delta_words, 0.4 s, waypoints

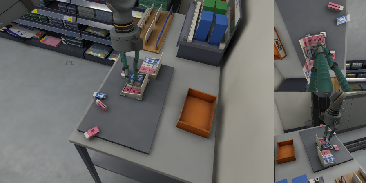R -8 557 520, 11 98 -16, -96 6 -26, 29. Camera 1483, 3 78 62, 100 -4 0

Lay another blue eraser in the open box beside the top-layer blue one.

R right 1 down 14 away 17 tipnear 1 cw 4 close 3
